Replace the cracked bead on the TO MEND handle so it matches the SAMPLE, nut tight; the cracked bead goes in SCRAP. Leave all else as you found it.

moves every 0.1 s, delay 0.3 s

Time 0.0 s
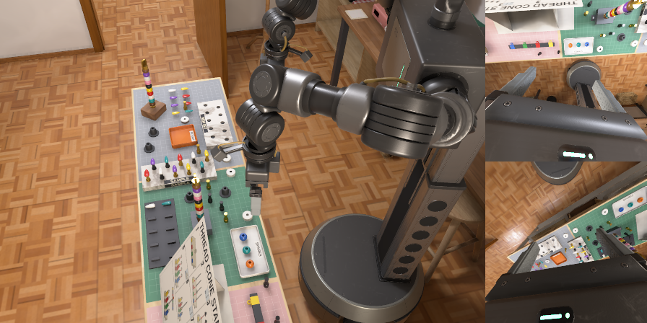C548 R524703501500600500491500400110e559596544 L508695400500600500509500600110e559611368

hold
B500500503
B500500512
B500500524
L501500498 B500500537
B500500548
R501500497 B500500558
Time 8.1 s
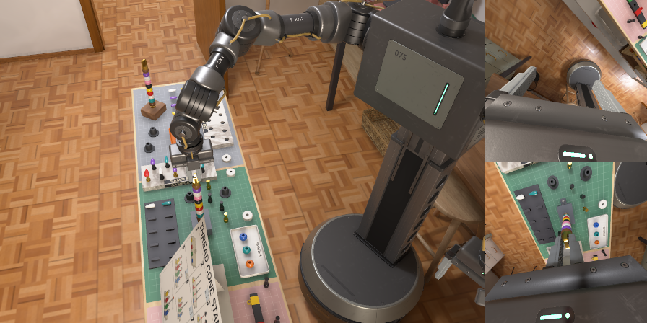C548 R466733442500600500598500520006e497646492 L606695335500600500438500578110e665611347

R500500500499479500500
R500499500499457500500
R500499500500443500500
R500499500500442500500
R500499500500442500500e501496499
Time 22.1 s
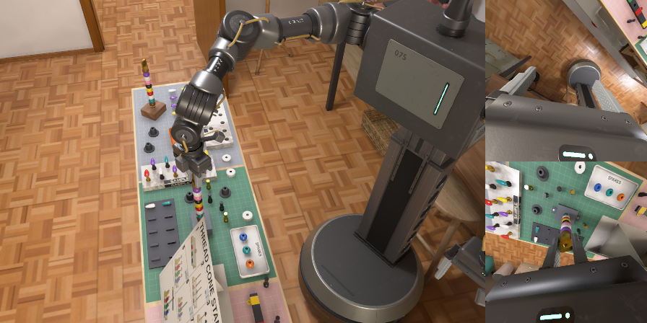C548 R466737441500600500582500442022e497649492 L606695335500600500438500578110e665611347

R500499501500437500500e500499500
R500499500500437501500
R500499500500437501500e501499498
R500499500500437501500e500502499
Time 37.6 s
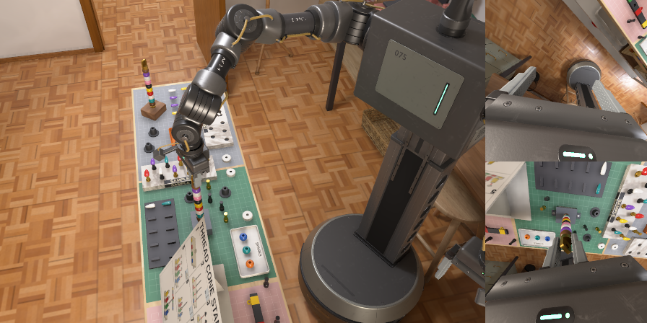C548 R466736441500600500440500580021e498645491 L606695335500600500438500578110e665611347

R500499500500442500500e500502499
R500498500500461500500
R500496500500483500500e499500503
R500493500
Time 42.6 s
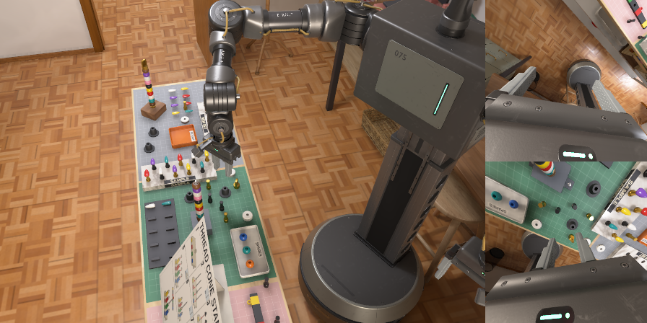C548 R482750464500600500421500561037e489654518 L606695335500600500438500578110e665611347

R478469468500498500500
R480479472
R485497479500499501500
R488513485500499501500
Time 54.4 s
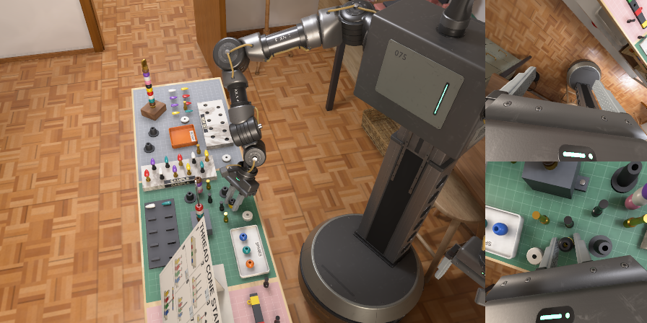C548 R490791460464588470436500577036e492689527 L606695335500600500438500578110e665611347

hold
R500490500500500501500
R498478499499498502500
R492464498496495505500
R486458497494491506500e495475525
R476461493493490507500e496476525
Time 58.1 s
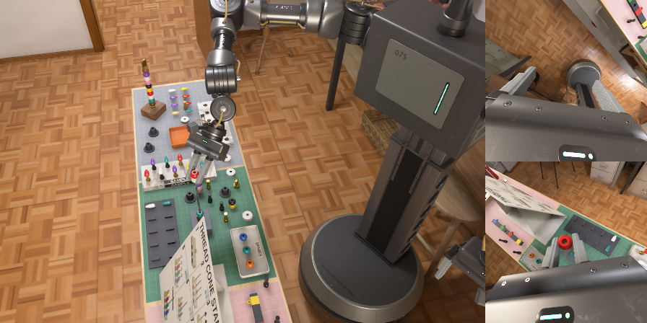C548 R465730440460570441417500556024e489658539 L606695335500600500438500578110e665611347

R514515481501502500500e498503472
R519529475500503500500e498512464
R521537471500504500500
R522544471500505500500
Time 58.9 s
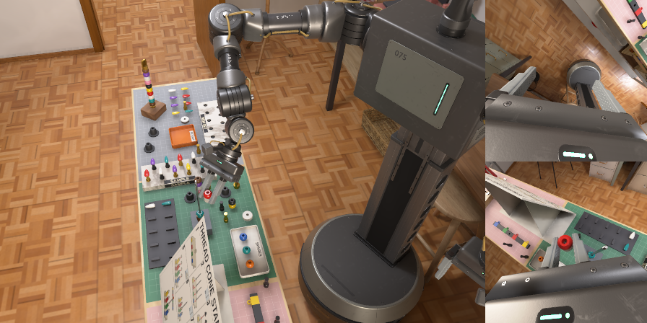C548 R476743424456571445421500562024e489664517 L606695335500600500438500578110e665611347

R504557496499504500500
R502558499500504500500
R500557501500504501500
R500550501500504501500
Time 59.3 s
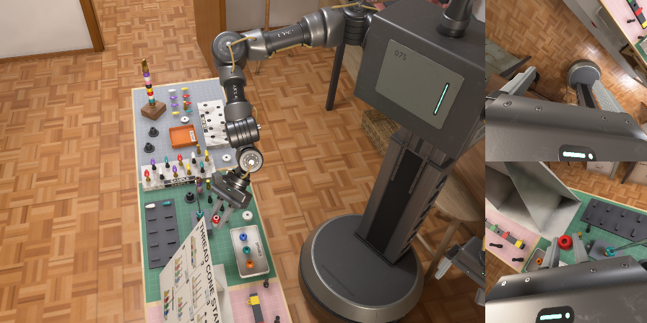C548 R480764419454571447425500566024e492678508 L606695335500600500438500578110e665611347

R500543501500503500500
R500529500499502500500
R500520501
R500511501
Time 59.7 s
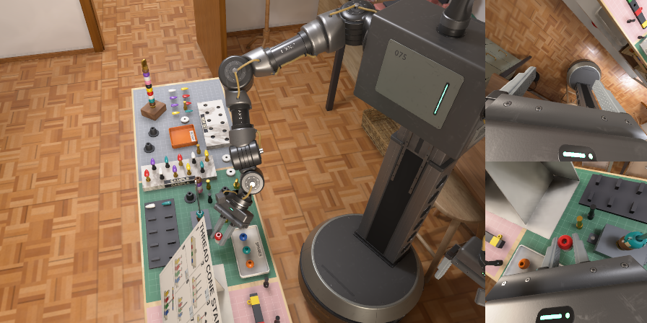C548 R480782420451571449428500569024e496690504 L606695335500600500438500578110e665611347

R500507501500500500513
hold
hold
hold
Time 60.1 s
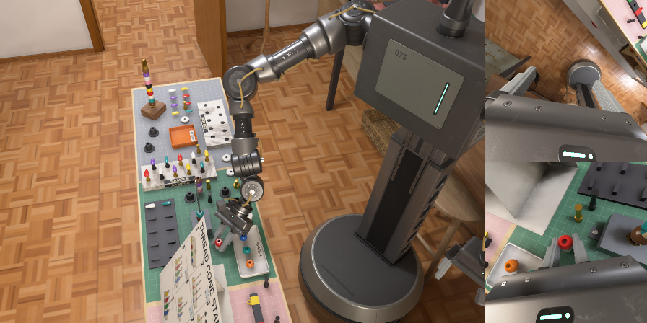C548 R480790420450571449429500570027e499696502 L606695335500600500438500578110e665611347

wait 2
R504492505e496492501
R507482510
R509469518500498500500
R506460524500496500500
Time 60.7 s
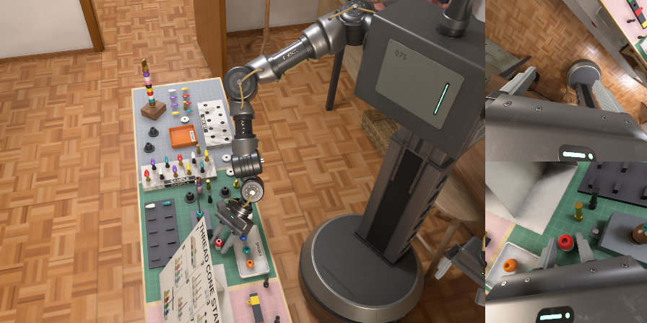C548 R480790420450571450429500570037e499696502 L606695335500600500438500578110e665611347

R499453529500495500500
R492452530500495500500
R485456533500495500500
R481463535501495500500
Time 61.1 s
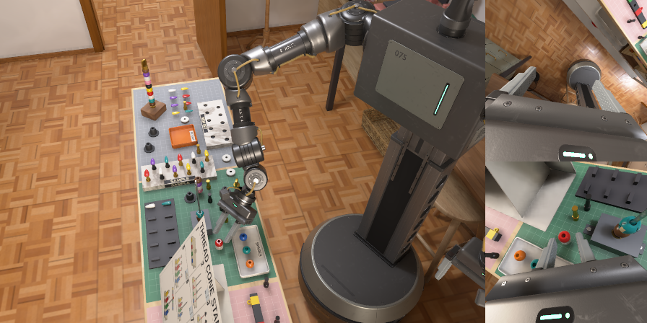C548 R483778427452571448427500568037e493685512 L606695335500600500438500578110e665611347

R480479533501496500500
R480494527500497500500e500497538
R480512515500497500500e502511522
R479524503500497500500
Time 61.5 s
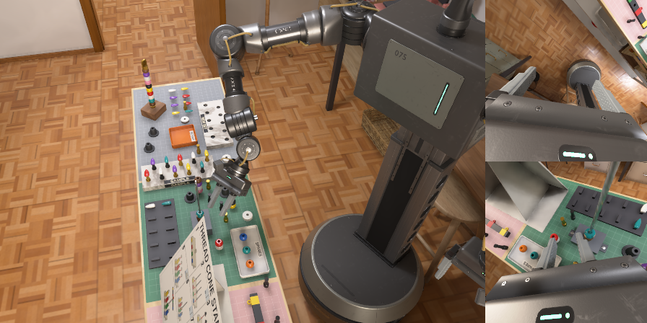C548 R477762440455571445422499563037e489673530 L606695335500600500438500578110e665611347

R481531491500497500500
R484530487500497500500
R490522488
R494514492
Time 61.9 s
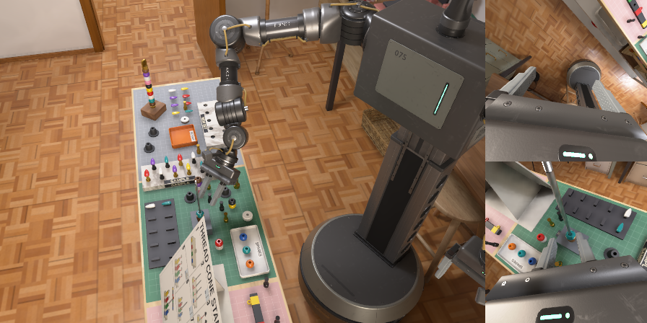C548 R469767444457571444420500560037e490679533 L606695335500600500438500578110e665611348

R497507496
hold
hold
R500499500500500500463
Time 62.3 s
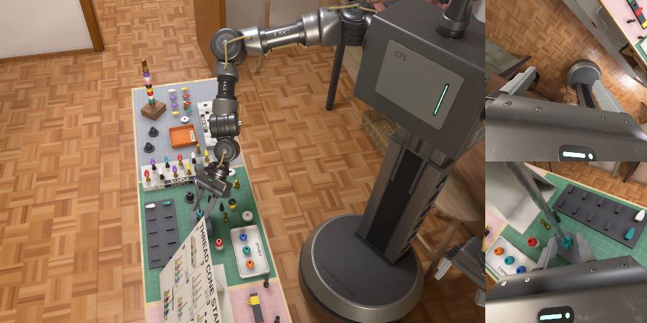C548 R465775440459571443419500558037e491684529 L606695335500600500438500578110e665611348

hold
hold
hold
hold
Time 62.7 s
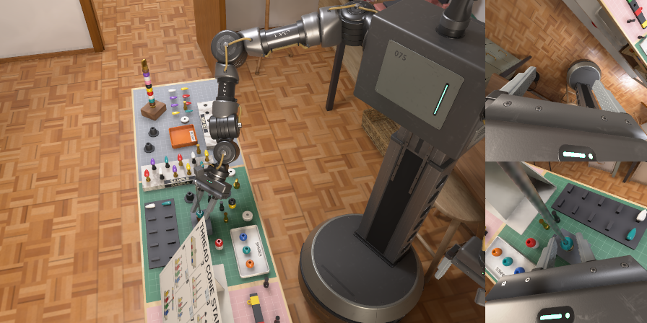C548 R465776440459571443419500558037e491684528 L606695335500600500438500578110e665611348

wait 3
R500492500
R500482500
R500469500
R501460500
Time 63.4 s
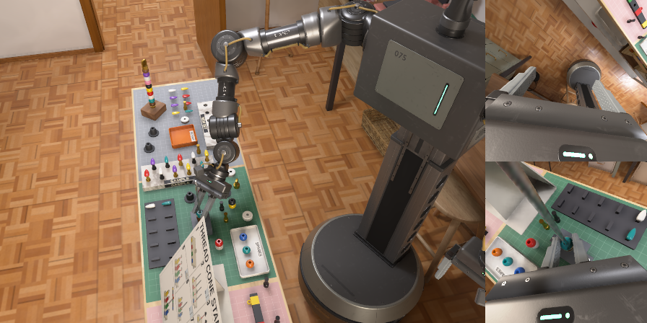C548 R465775440459571443419500558024e491684529 L606695335500600500438500578110e665611348

R500452500e496468510
R500448500e497466510
R500446500e497463510
R500446500
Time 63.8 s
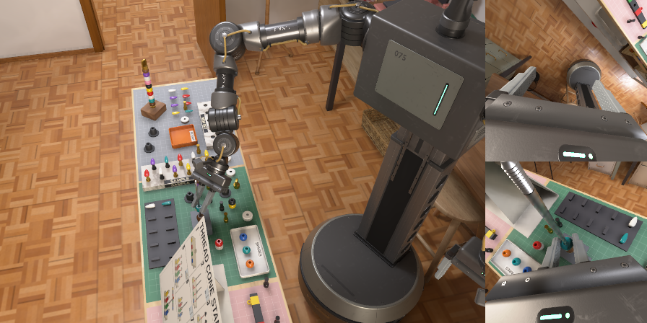C548 R465763440459571443419500558024e489674533 L606695335500600500438500578110e665611347

R500448500
R500450500
R500457500
R499467502
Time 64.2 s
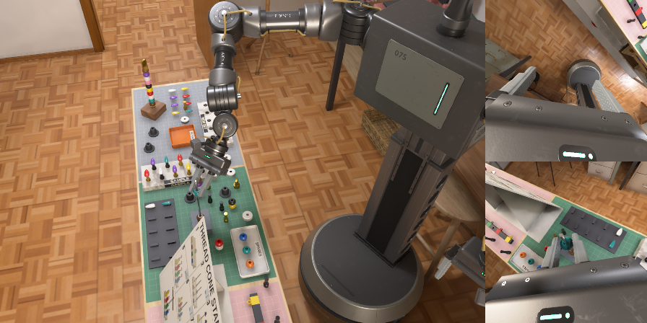C548 R465743440459571443419500558024e489661537 L606695335500600500438500578110e665611347

R498476507
R495485517e503489517
R492494531
R489502543
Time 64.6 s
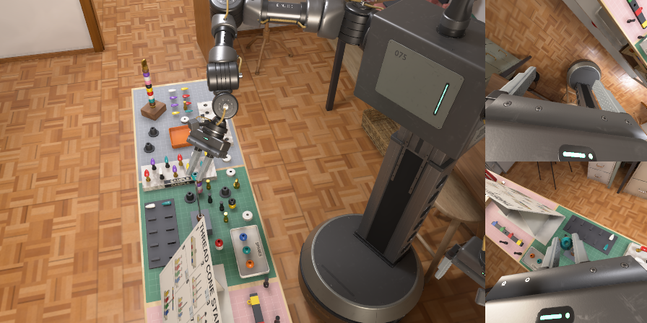C548 R465727441459571443419500558024e489653540 L606695335500600500438500578110e665611347

R487511551499501500500
R486518553
R486525553500501500500
R487528551
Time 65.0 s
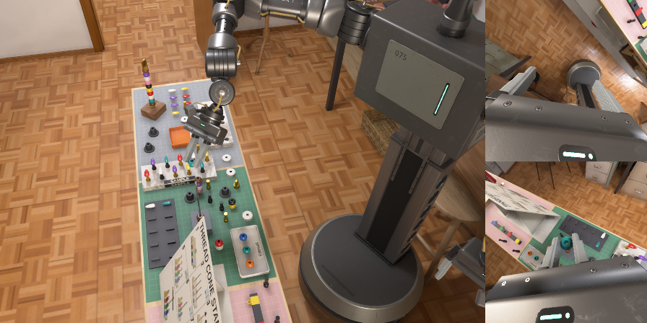C548 R462725453459571443419500558024e492654554 L606695335500600500438500578110e665611347

R487530550500501500500e516514537
R487530549
R488530549500501500500
R488530550
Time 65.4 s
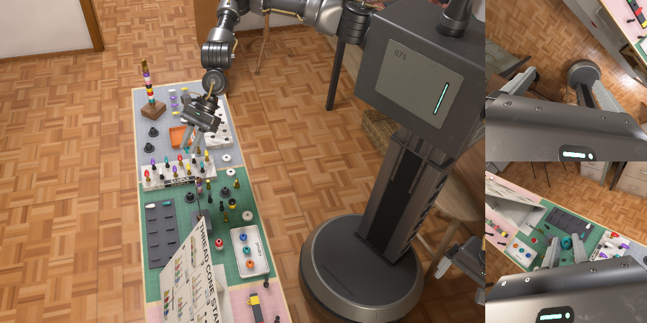C548 R457735473458571443419500559024e498661571 L606695335500600500438500578110e665611347

R487530550500501500500
R487530550
R487530550500501500500
R488530549
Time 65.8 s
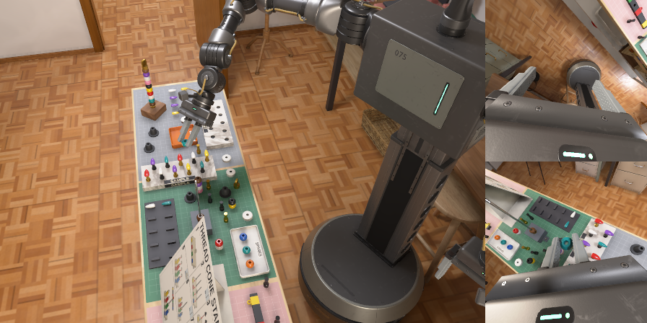C548 R452746492458571444420500560024e504665582 L606695335500600500438500578110e665611347

R487530550
R488530549500501500500
R487530550e507512506
R488531549e502515501
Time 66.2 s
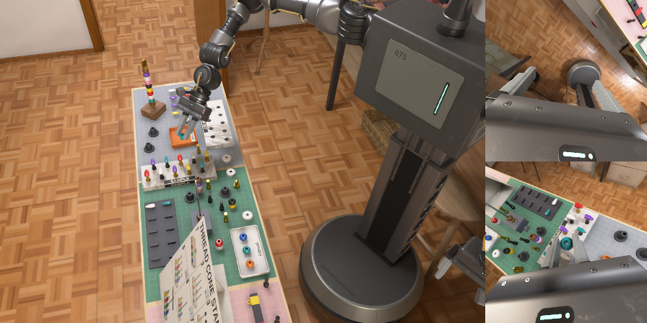C548 R447756509457571444421500561024e508668587 L606695335500600500438500578110e665611347

R488535547
R490537540500501501500
R492540531
R495537520
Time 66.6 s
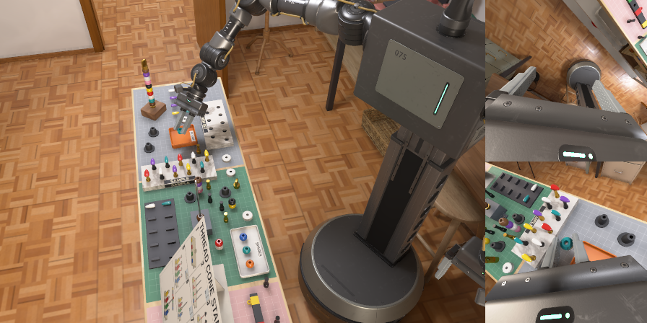C548 R442770530457571444421500561024e510674588 L606695335500600500438500578110e665611347

R497529510
R499519505500501500500
R500511501
R501507500500500500513
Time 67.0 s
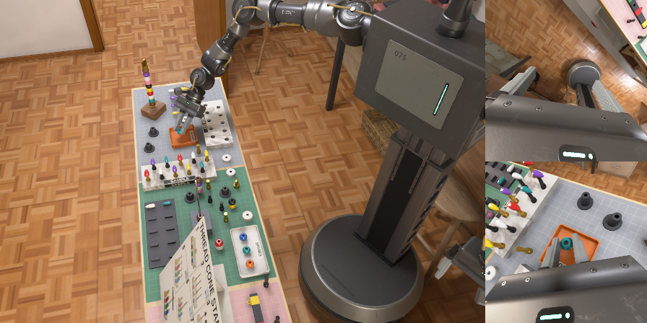C548 R439784541456571444421500562024e507685582 L605695335500600500438500578110e665611348

R500503500
hold
hold
hold
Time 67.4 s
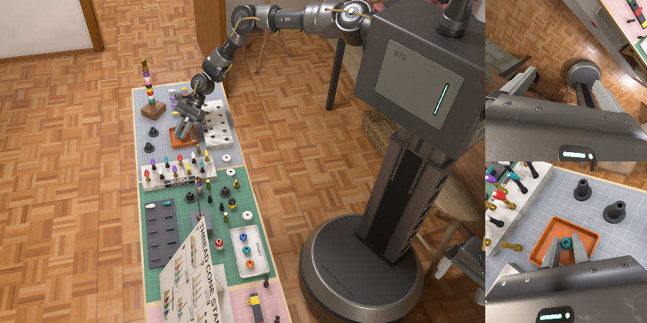C548 R439789542456571444422500562027e507688580 L606695335500600500438500578110e665611348

hold
R501490498
R503481494
R507469485
R512464475
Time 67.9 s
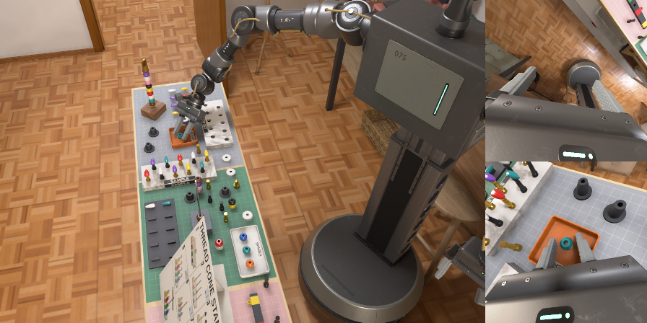C548 R439789542456571444422500562037e507688580 L606695335500600500438500578110e665611347

R517461465500499500500
R521465459
R523473454500498499500
R524481451
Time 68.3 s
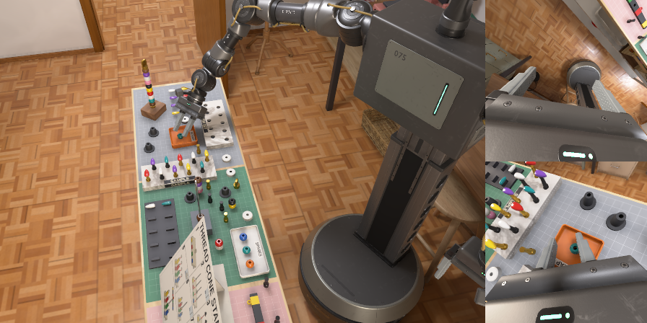C548 R441779537456570445422500562037e509679585 L605695335500600500438500578110e665611347

R525490448500498500500
R526496446
R526502447500498500500
R526504446
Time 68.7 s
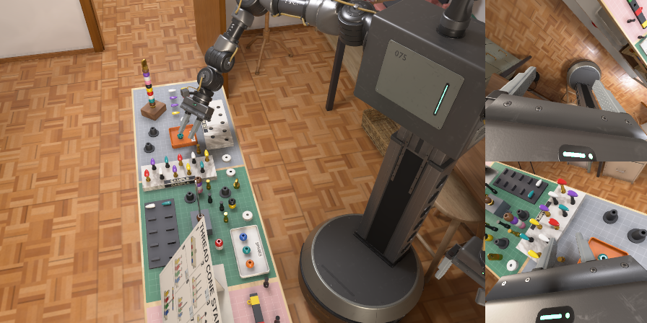C548 R451767518457571444421500561037e510673588 L606695335500600500438500578110e665611347

R526506448
R527506447500499500500
R526505447
R527505447500498500500
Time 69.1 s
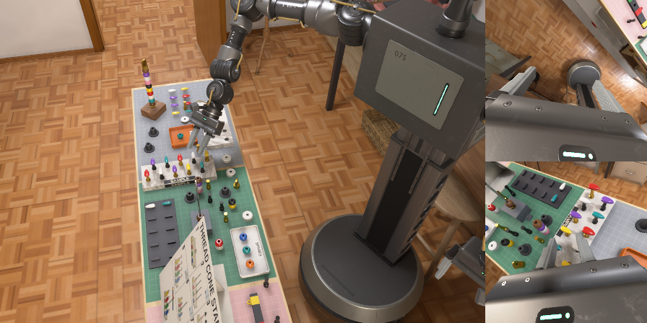C548 R459768500458571443419500559037e506675582 L606695335500600500438500578110e665611347

R527505447e484513459
R526506447
R526506446500499500500
R526506447
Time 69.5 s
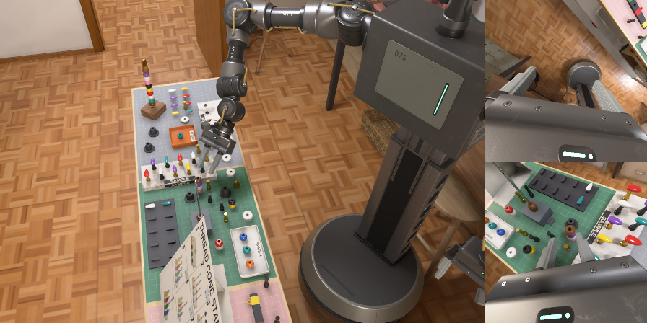C548 R471770477459571443418500558037e498682566 L606695335500600500438500578110e665611347

R526505447500498500500
R527505448e494513449
R527505448
R526505447500499500500
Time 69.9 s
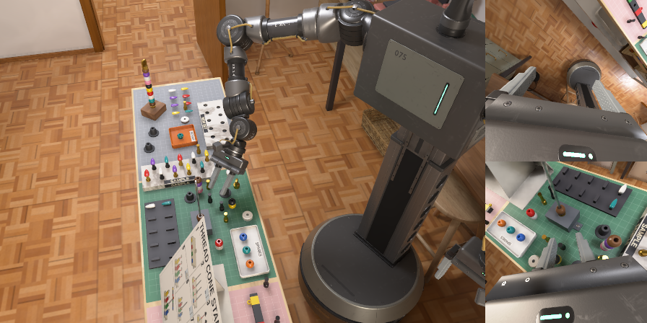C548 R481772456460571442418500557037e494688548 L606695335500600500438500578110e665611347

R526506447
R526507448500499500500
R524509453500499500500
R521512461e511513459
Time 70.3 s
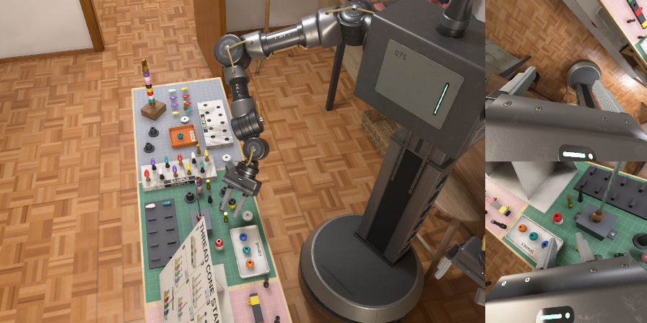C548 R491775436461571441417500555037e494694527 L606695335500600500438500578110e665611347

R514514473500499500500e509510471
R508514485
R502509494
hold
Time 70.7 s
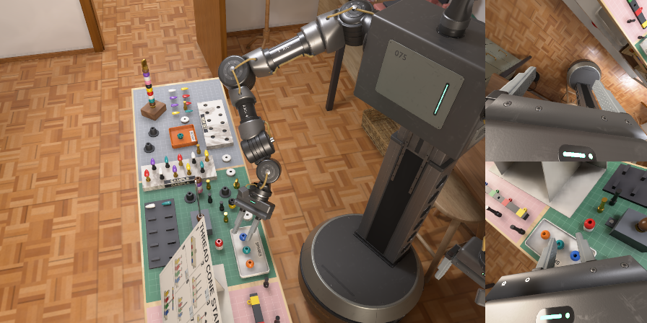C548 R500778418461571441416500554037e498699511 L606695335500600500438500578110e665611347

R500500501
hold
hold
R500500500
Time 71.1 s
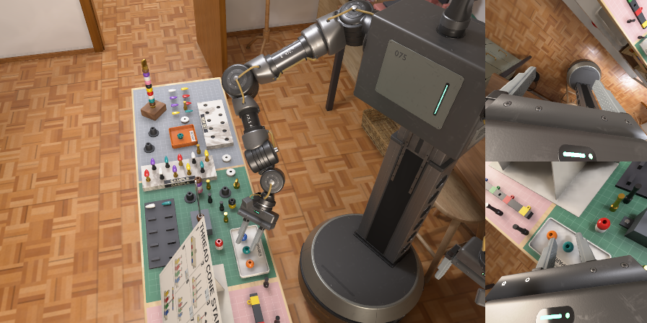C548 R501782415462571441416500554037e499701509 L606695335500600500438500578110e665611347

R500501500
R500508500
R501516500
R501520500
R502517499
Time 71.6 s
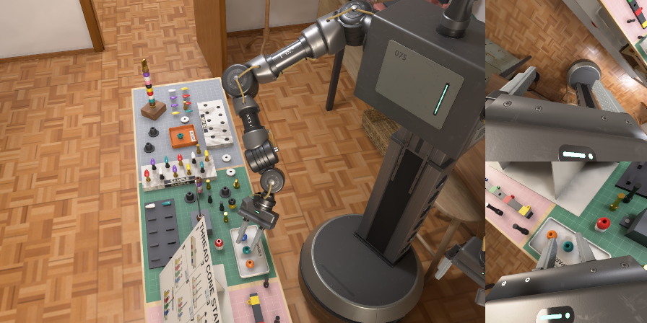C548 R501782416462571441416500554037e499701509 L606695335500600500438500578110e665611347

R500510499
hold
hold
R501500501499500500463
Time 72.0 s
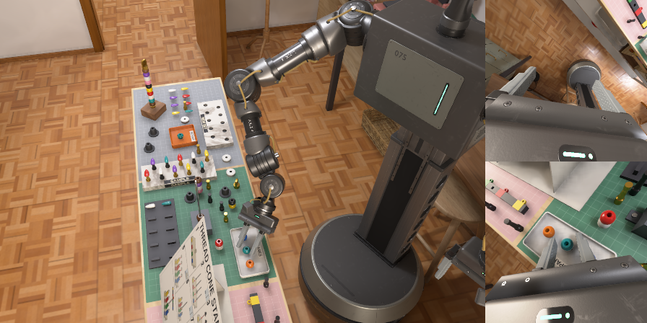C548 R502789415462571441416500554037e501705508 L606695335500600500438500578110e665611347

hold
R500500500500500500500
hold
hold
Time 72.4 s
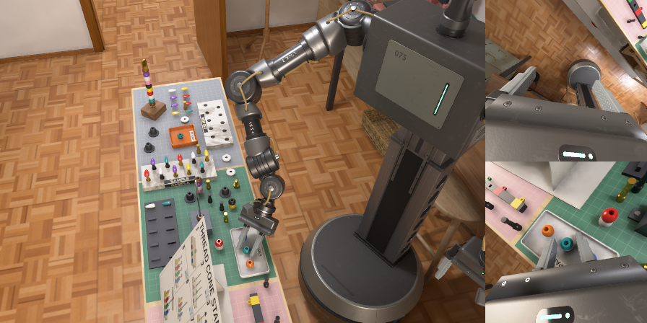C548 R501789415462571440416500554032e501705508 L606695335500600500438500578110e665611347

hold
R500489501
R498477503
R493462505500501500500
